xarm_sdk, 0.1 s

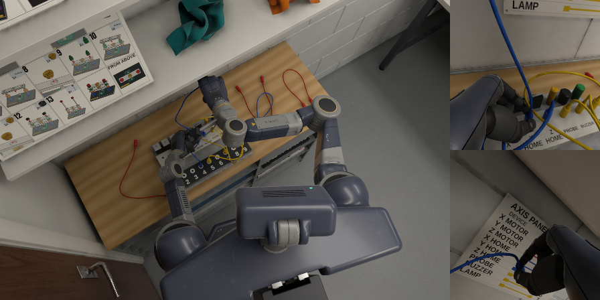R 569 26 383, 65 7 -76, 76 8 65, 2, tips 16 35 124, 16 58 125, 7 45 63, -10 43 56, -22 42 51. L 520 88 69, 19 -66 -73, -97 -24 -4, 1, tips 16 -37 125, 16 -59 126, 7 -45 63, -10 -43 56, -22 -41 51. Base. Camera -8 133 1444, 31 -10 -95, -30 -96 1
right.set_servo_cartesian([568.6, 26.2, 382.7, 139.4, -0.2, 95.9])
right.set_gripper_position(14)
right.move_thumb(16.0, 35.1, 124.1)
right.move_index(16.1, 58.2, 125.0)
right.move_middle(6.5, 45.1, 63.0)
right.move_ring(-10.4, 43.0, 55.6)
right.move_little(-21.9, 42.1, 50.7)
left.set_servo_cartesian([520.5, 87.8, 69.4, -177.1, -43.1, -78.1])
left.set_gripper_position(5)
left.move_thumb(15.9, -36.6, 124.8)
left.move_index(15.9, -59.0, 126.0)
left.move_middle(6.9, -45.3, 62.9)
left.move_ring(-10.0, -43.3, 55.6)
left.move_little(-21.8, -41.4, 50.5)
base.move(0.0, 0.0, 0.0)

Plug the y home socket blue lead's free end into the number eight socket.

right.set_servo_cartesian([569.1, 26.4, 382.6, 139.4, -0.2, 95.9])
right.set_gripper_position(0)
right.move_thumb(18.2, 51.3, 118.7)
right.move_index(18.7, 43.6, 119.6)
right.move_middle(6.4, 44.6, 63.2)
right.move_ring(-10.2, 42.5, 55.8)
right.move_little(-21.5, 42.1, 50.8)
left.set_servo_cartesian([517.8, 87.8, 54.8, -178.2, -42.6, -77.6])
left.set_gripper_position(0)
left.move_thumb(18.5, -64.4, 112.9)
left.move_index(20.6, -32.1, 114.0)
left.move_middle(6.8, -45.3, 62.7)
left.move_ring(-10.2, -43.5, 55.5)
left.move_little(-21.4, -41.4, 50.5)
